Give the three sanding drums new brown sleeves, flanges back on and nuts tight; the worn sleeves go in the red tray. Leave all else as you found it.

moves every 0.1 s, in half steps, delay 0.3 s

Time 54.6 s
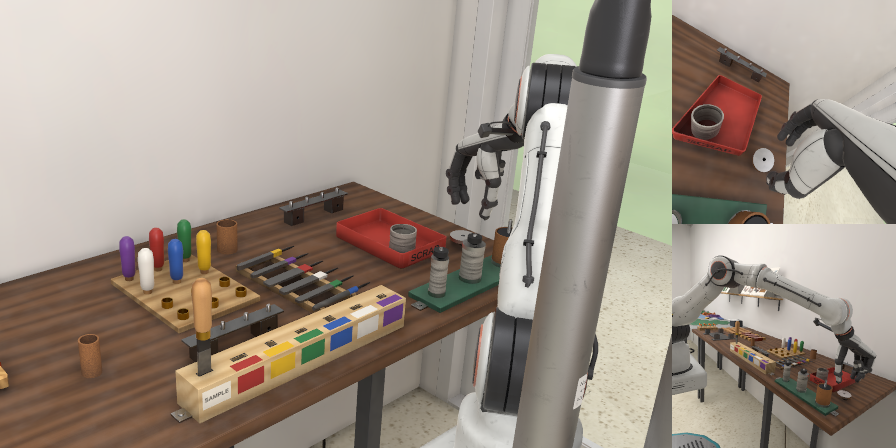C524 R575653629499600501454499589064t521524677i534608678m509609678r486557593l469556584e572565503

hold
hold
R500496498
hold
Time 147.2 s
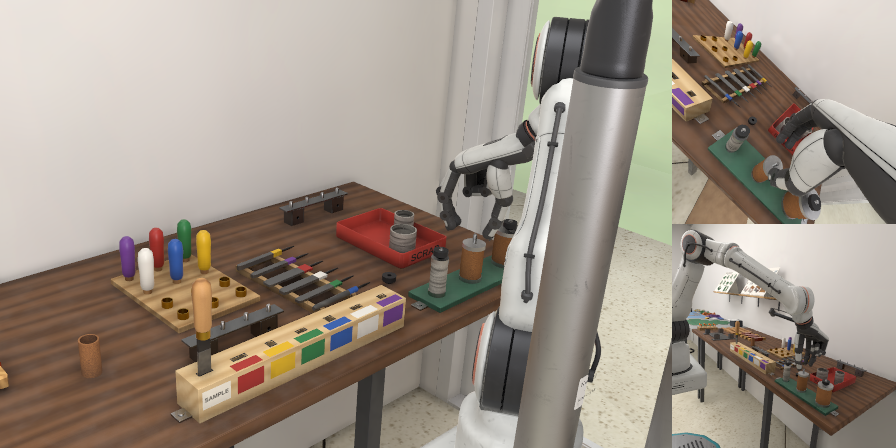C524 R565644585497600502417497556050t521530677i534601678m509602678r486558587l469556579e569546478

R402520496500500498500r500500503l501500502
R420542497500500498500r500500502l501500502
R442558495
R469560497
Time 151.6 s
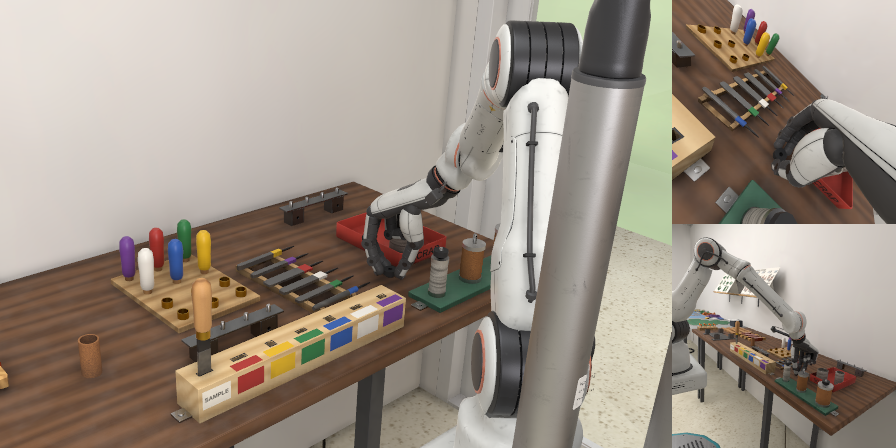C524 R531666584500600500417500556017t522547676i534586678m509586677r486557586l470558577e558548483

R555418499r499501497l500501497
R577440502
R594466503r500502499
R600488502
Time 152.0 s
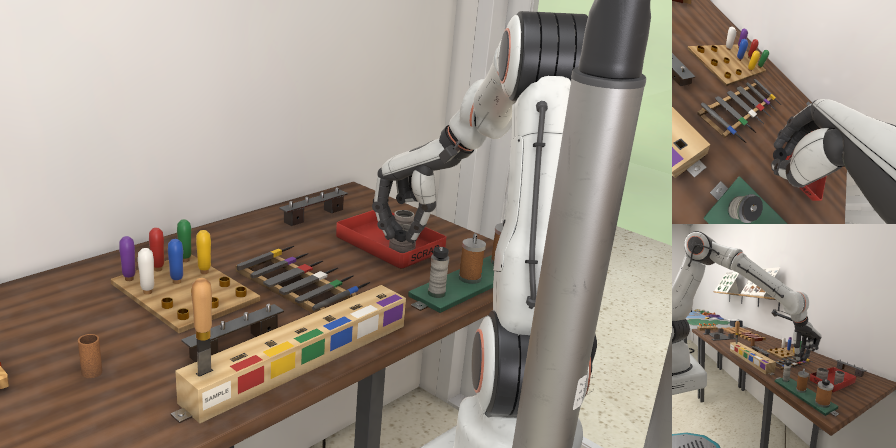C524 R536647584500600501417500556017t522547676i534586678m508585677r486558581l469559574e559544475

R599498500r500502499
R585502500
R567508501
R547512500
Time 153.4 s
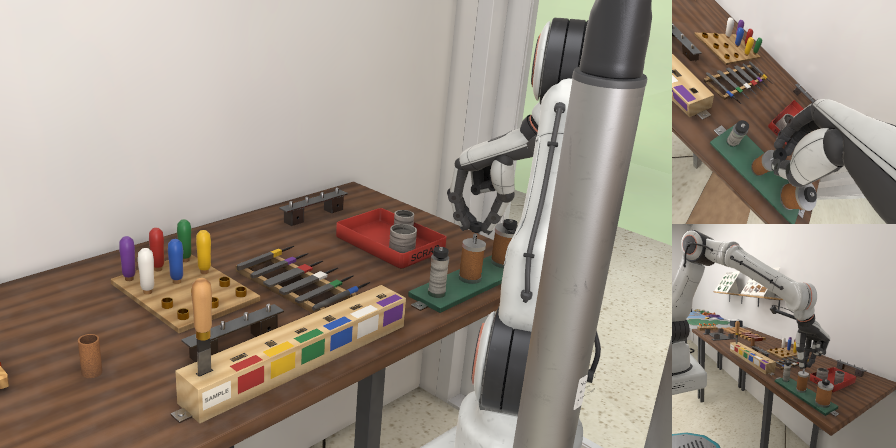C524 R570643585500600500417500556017t522547676i534586678m508585677r486561580l469560572e570546478

R498508498
R498508498
R500506498
hold
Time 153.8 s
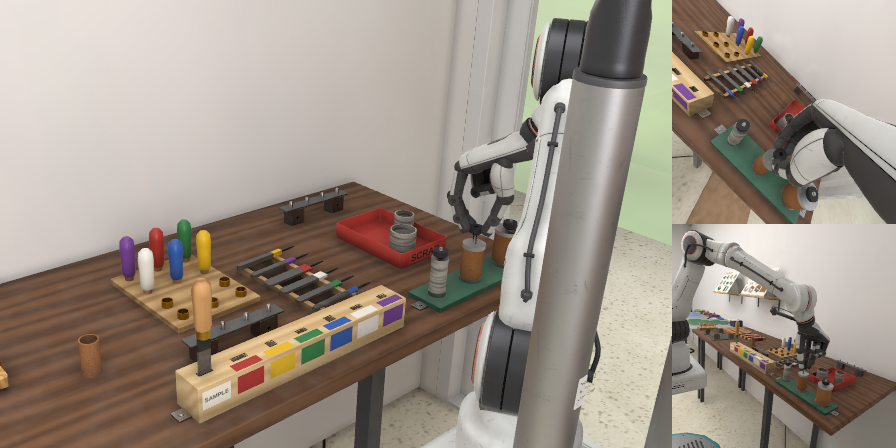C524 R570645585500600500417500556017t522547676i534586678m508585677r486561580l469560572e570546478

hold
hold
Ri498493498
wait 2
R500504498
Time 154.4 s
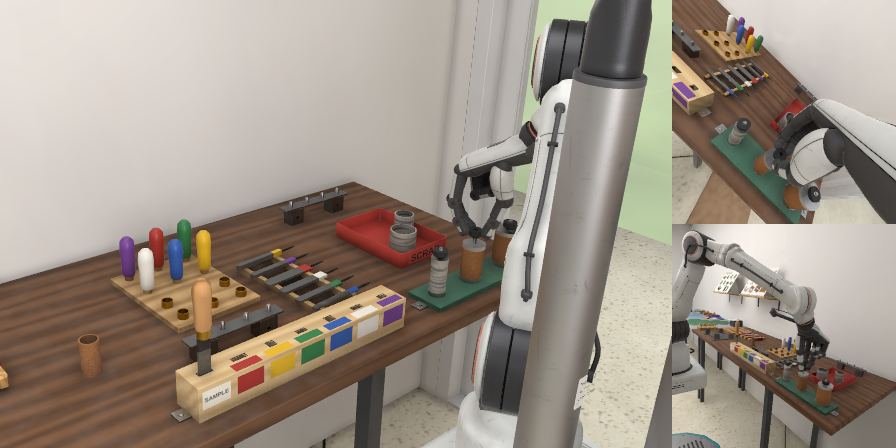C524 R570646585500600500417500556017t522547676i534586678m508585677r486561580l469560572e570547479

R500510498
R500510498
R500508498
hold
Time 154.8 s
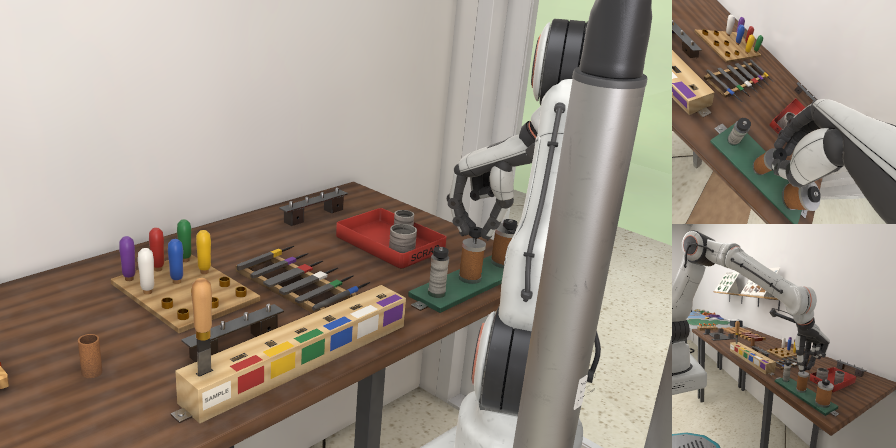C524 R570647585500600500417500556017t522547676i533586678m508585677r486561580l469560572e570547479

hold
R500500498
hold
hold
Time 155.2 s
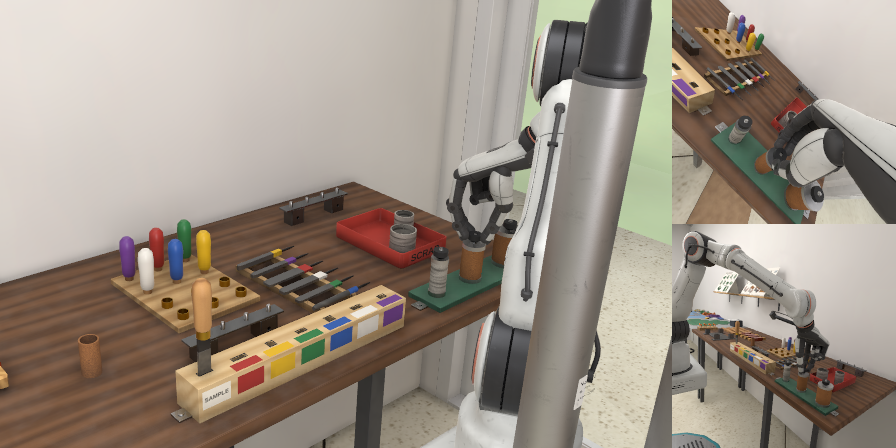C524 R570649585500600500417500556017t522547676i533586678m508585677r486561580l469560572e570547480

R494498501502500502500t500506498i499496499m500498499
R488498504505500505500t501500500i500499500m500499500
R487496506505500507500t500500499i500502500m500501500
R483496507505500507500t500501499i500504500m500503500
R469500499t500503499i500504500m500504500
R459500495t500505499i500503500m500504500
R450500504t502503499i500508501m500509501r500500504l501498504
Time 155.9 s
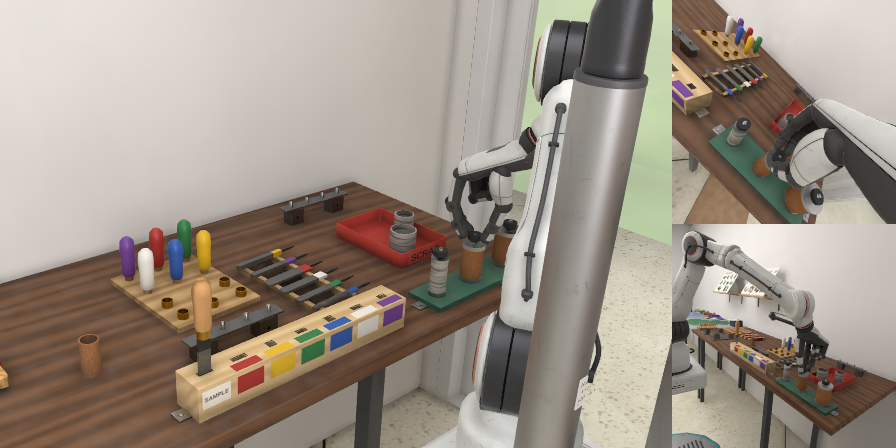C524 R569648586497600502417496556022t522541677i533586678m508584677r486561580l469560572e570547479

R451500520t502505498i500508501m500509501r500498505l500498504
R469498535t498507497i500506500m500507500r500496506l501497508
R495498541t495505498r500498508l500499505
R518498536t494502499l500500504
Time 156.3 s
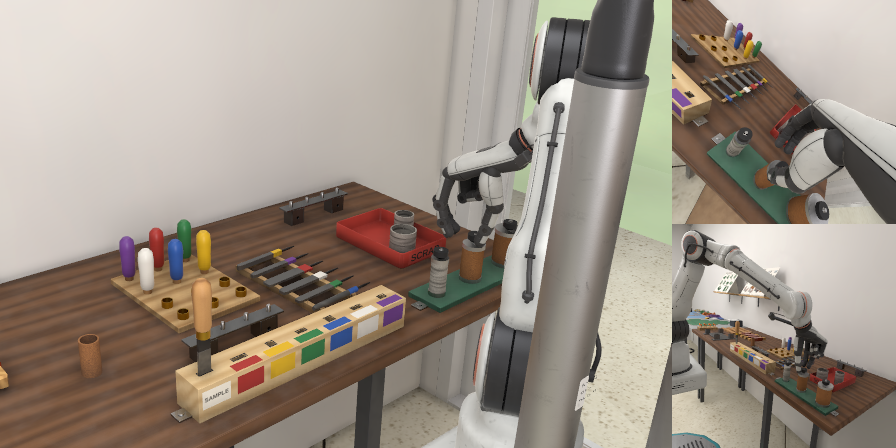C524 R562648585496600503417495556040t524530678i533592678m508591677r486560581l469559573e568546478

R534500521t494499500r500501505l500500502
R542500497t496496500r500500503l501500502
R539500475t498493501l501500502
R528500461t501490502r500499501l501500502
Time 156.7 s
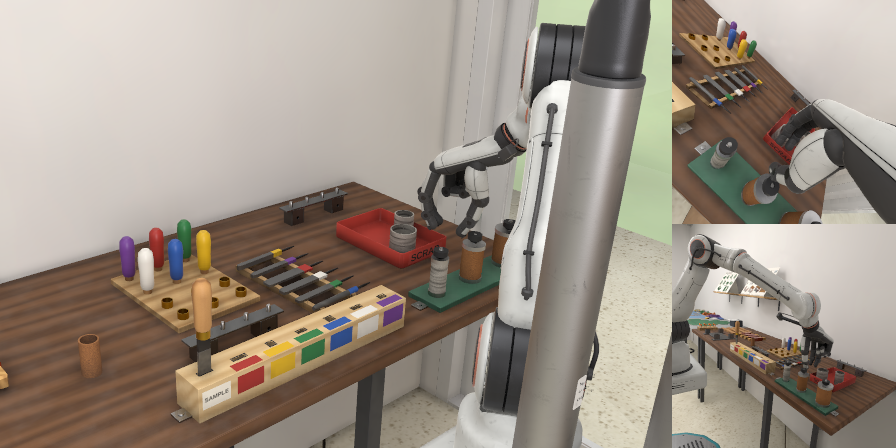C524 R559648593495600503417495556036t522540675i533598678m508598677r486557590l469557581e568549484

R509502454t504489503r500500501l500499502
R484500462t508492502
R464498478t508497501
R453498500t506502500l501500500
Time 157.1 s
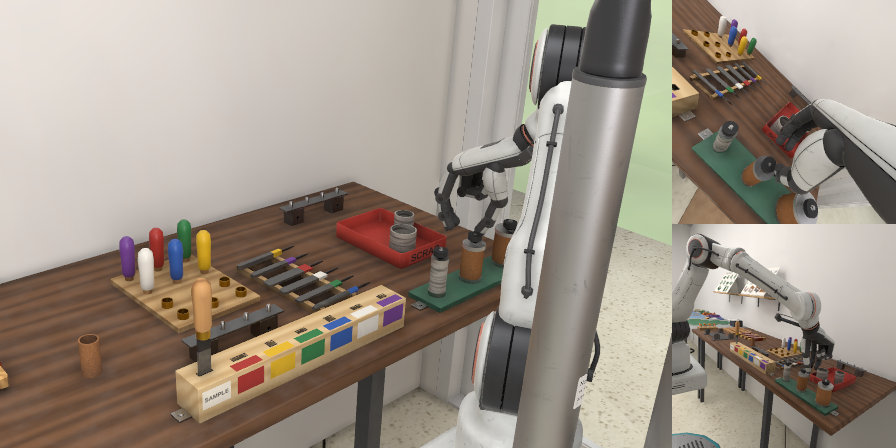C524 R567648591495600504417494556038t514539674i533598678m508598677r486557593l470556583e571549482

R456498517t504506500
R473498533t501509500
R492498540t497510499
R516498536t493508499
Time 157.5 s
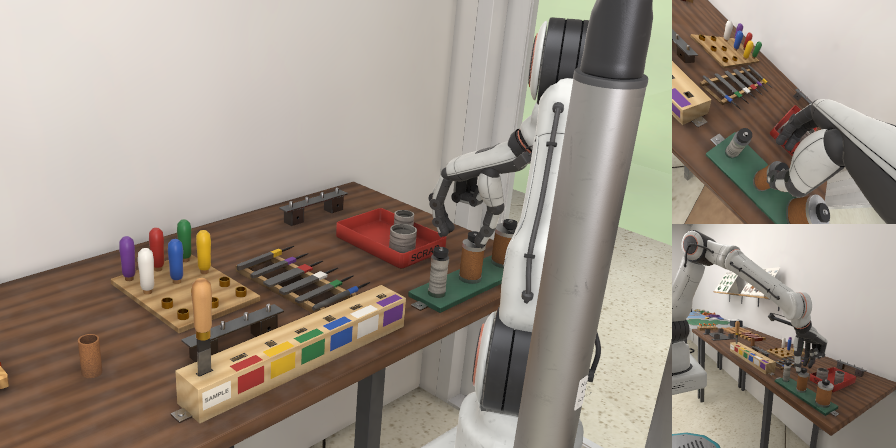C524 R562649586495600504417494556051t523525677i533598678m508598677r486557594l470556584e568546478

R536500522t491502499
R544500499t492498500
R541502477t494493501
R528502461t498489502
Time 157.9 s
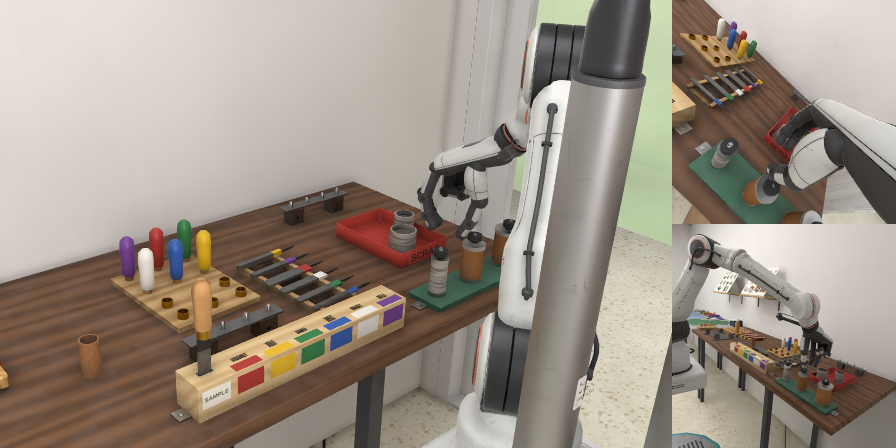C524 R559648593495600503418494556037t527540676i533598678m508598677r486557594l470556584e568549484

R511502454t502486503
R483500460t507488503
R462498478t508495502
R455498499t506500500
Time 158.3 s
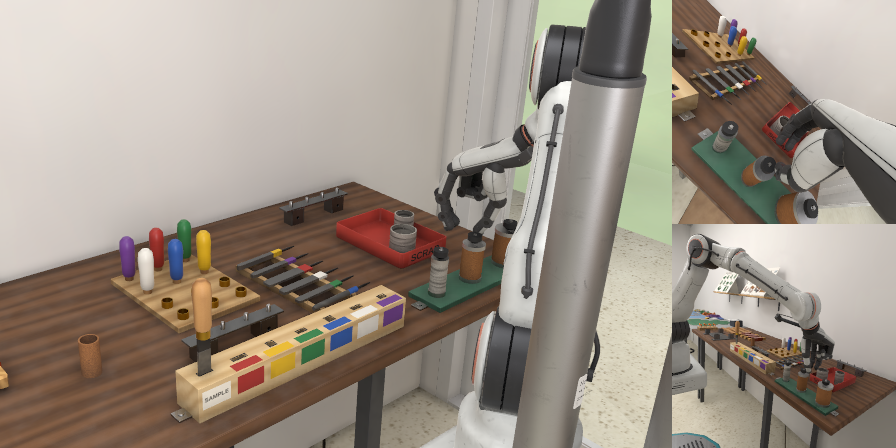C524 R567648591495600504417494556035t513541675i533598678m508598677r486557594l470556584e571549482

R458500517t505506499
R471498533t502510499
R491498542t498513499
R516500536t493511498
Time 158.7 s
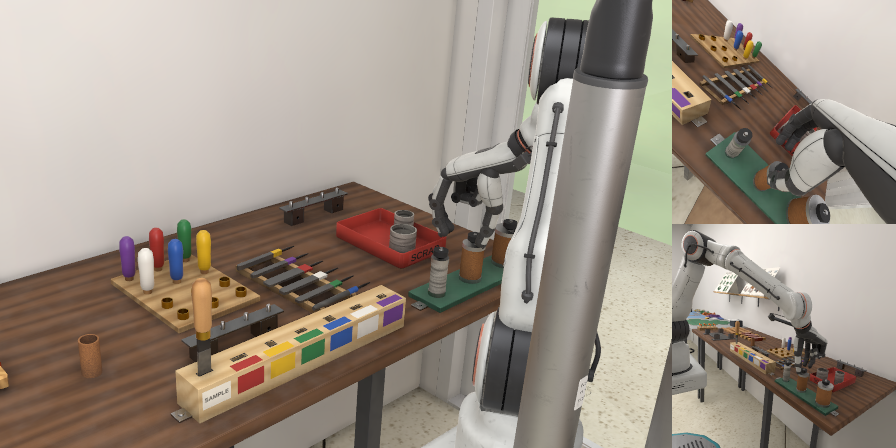C524 R562649586495600504417494556053t521524678i533598678m508598677r486557594l470556584e568546478

R536500522t491505499
R544500499t492499500
R543500477t494494501
R528502461t497489502
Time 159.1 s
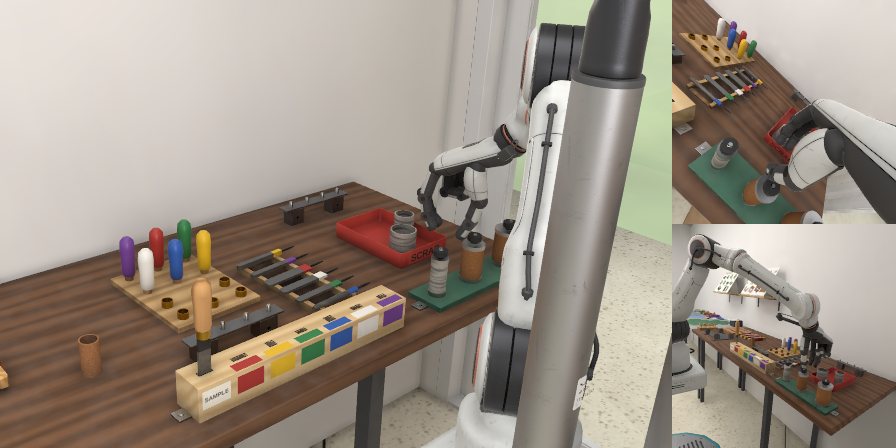C524 R559649593495600503418495556037t528539676i533598678m508598677r486557594l470556584e568549484

R509504454t502485503
R483502460t507487503
R464500476t510494501
R455498499t509500500
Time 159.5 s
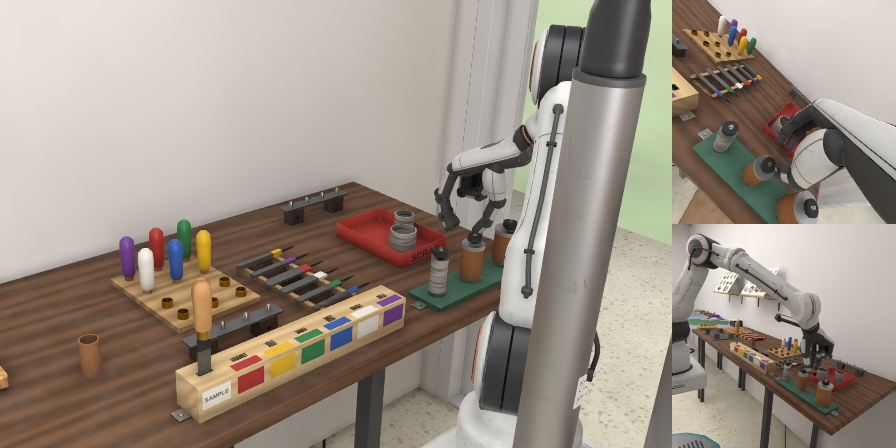C524 R567649591495600504417494556033t513544674i533598678m508598677r486557594l470556584e571549482

R456498517t507505500
R471498533t503510499
R493498542t497514499
R518500538t491510499
